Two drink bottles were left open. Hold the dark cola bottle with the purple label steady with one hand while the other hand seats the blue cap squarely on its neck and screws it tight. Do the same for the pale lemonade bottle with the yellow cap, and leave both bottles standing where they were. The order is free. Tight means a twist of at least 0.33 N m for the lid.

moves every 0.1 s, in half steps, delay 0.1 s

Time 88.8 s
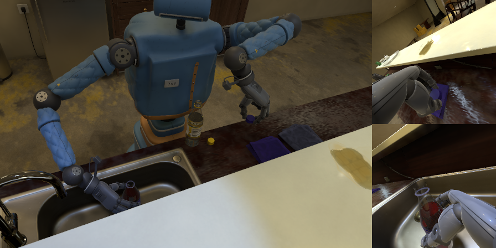C546 R472738382568561540550500414075t517501624i528593625m506593625r483593621e388681444 L572662422500600500406500533021t517473623i525434625m506436625r486458557e601608489

Rt500502500i500498500m500497500r500498500
Rt500507500i499492500m500492500r501492500
Rt500511500i499489500m500488500r501489500
Rt500511500i499489500m500488500r501489500
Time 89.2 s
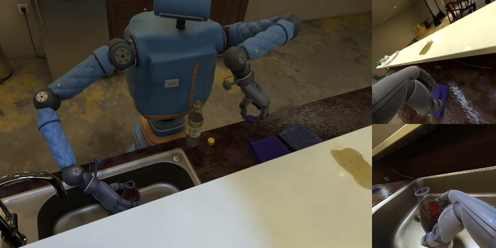C546 R472738382568561540551500414066t517505624i527588625m506587625r484588621e388681444 L572662422500600500406500533021t518473623i525434625m506436625r486457556e601608489

Rt500510500i499489500m500501500r501488500
Rt500503500i500499500m500499500r500496500
Rt501515499i500494499m500496499r500498499
Rt502526496i499488498m500491498r500497499
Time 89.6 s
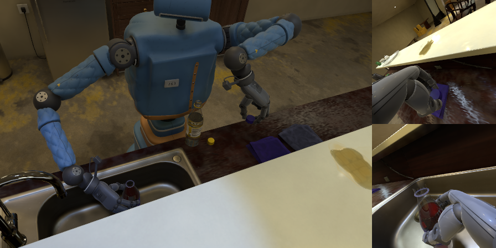C546 R472738382568561540551500414058t517509624i527582625m506584625r485579621e388681444 L572662422500600500406500533021t518473623i525434625m506436625r486457556e601608489

R500494502t502528495i499485498
R500484502t502530494i499483497m500489498r500496500
R502470504i499482497m500488498
R508448504498504500500i499483498r500495499
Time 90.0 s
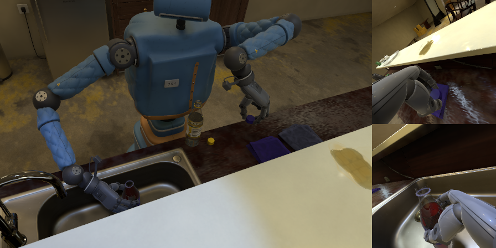C546 R472737382568561540551500414051t516513623i527580624m506582624r485579621e388680444 L572662422500600500406500533021t518473623i525434625m506436625r486457556e601608489

R512428506498508500500
R514416506500510500500
R516412508500512500500
R518410508500514500500
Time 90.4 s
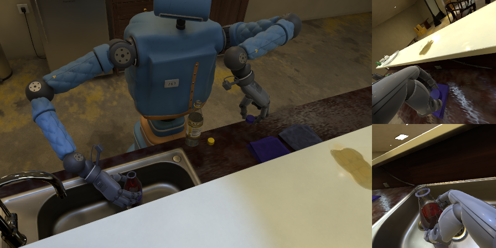C546 R475722383570562536545500411050t515513623i526579625m506581624r485578621e384671444 L572662422500600500405500533021t518473623i525434625m506436625r486457556e601608489

R520410508500514500500
R520410510500512500500
R520414510500512498500
R530426509500512498500t505529494r500496500
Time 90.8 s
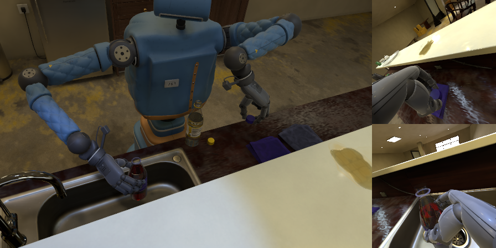C546 R479703384573562528536500407050t515513623i526579625m506581624r485578621e380660446 L572662422500600500406500533021t518473623i525434625m506436625r486457556e601608489

R544444513502508500500
R564466516502504500500 Lt502473491i499517494m500513494
R576480518500504498500
R582488520
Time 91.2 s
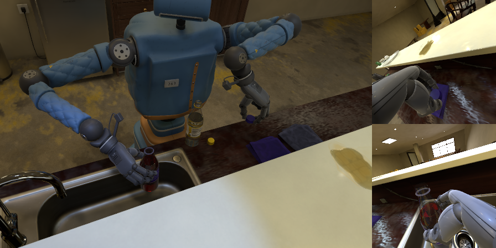C546 R491693387575562525531500405050t517513624i526579625m506581624r485577621e382661444 L572662422500600500406500533021t517473623i525434625m506436624r486457556e601608489

R584492520500502500500e549548453
R585492522500504500500
R583494522500508500500
R583496526500516500500
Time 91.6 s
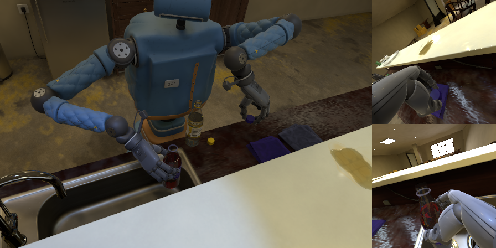C546 R509693391576561523528501404050t517513624i526579625m506581624r485577621e392672434 L572662422500600500406500533021t517473623i525435625m506436624r486457556e601608489

R583498528498524500500
R583500530498530500500 L498498502
R583500528500532500500 L496500498
R581502528500532500500 L486502486
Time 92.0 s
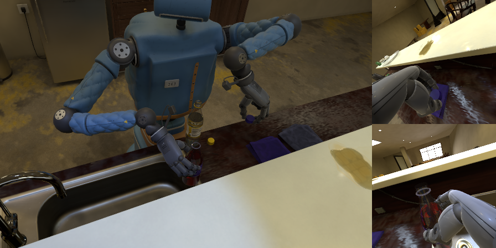C546 R528694396578562508510500400050t517513624i526579625m506581624r485577621e410686426 L571662422500600500406500533021t517473623i525435625m506436624r486457556e601608489

R579502528498530498500e620546485 L471506473
R569508524498522498500 L455512459
R557514521500514500500 L445514449e437518455
R542522515500508500500 L441516445e429520456
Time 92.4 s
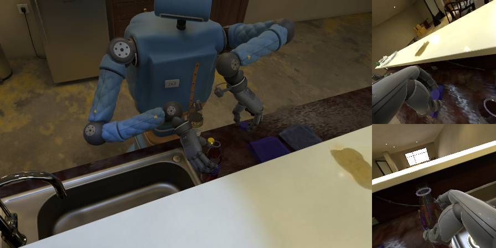C546 R544696400579561492490500401050t517513624i526579625m506581624r485577621e435697423 L564664414500600500405500533021t517473623i525435625m506436624r486457556e594610483

R530524511 L445516447e435538454
R516520508 L455518457e451548459
R508516504 L467524471e467546469
R504508502 L482518486e483536478
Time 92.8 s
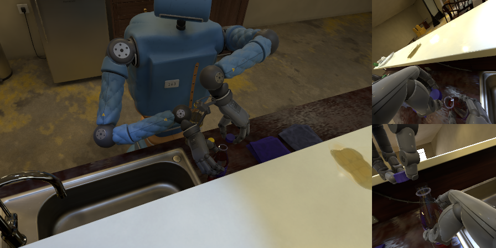C546 R550702402579561490488500401050t517513624i526579625m506581624r485577621e444701425 L553669403500600501405500533021t517473623i525435625m506436624r486457556e580617473

R500502504 L492512498e496524488
R500500504500500502500 L500506502e502516494
Le500508496
hold
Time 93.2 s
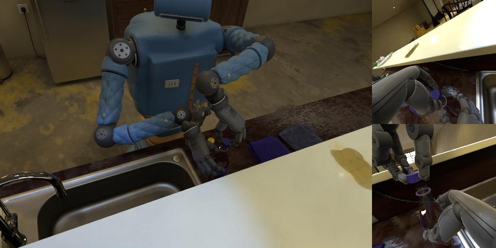C546 R551703402578561490488500401050t517513624i526579625m506581624r485577621e444702425 L551672402500600500405500533021t517473623i525435625m506436624r486457556e578622471

Rt502528494r500496500
hold
hold
L498498508488500504500e524508503
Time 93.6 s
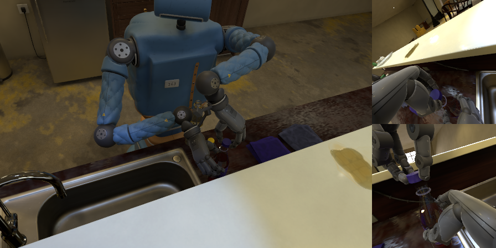C546 R551703402578561490488500401050t518513624i526579625m506581624r485577621e444702425 L551672402500600500406500533021t517473623i525435625m506436624r486457556e578622470

L496500514476500509500
L498502514472500511500
L500500510474500511500
L500502508484500506500
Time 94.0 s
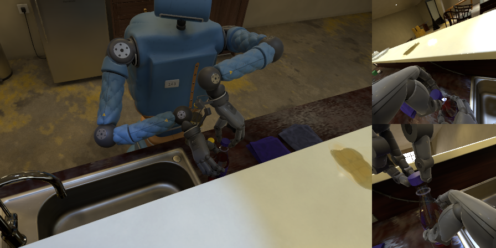C546 R551703402578561490488500401050t518513624i526579625m506581624r485577621e444702425 L550672403494598483406500533021t517473623i525435625m506436624r486457556e586623472

L500504504
L500506502
R498498502 L500506502
Rt500528494i500485498m500491499r500496499 L500504502504500500500
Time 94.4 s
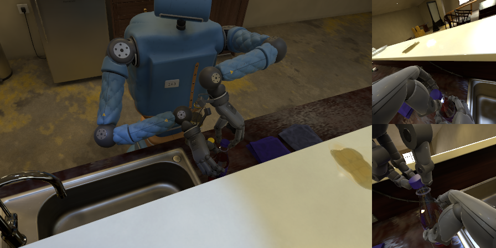C546 R551703402578561490488500401050t518513624i526579625m506581624r485577621e444702425 L550674403492597479406499533021t517473623i525435625m506436624r486457556e589623473

L498504500508500498500
L498502496516500494500
L498502494526500489500
L496504496526500489500
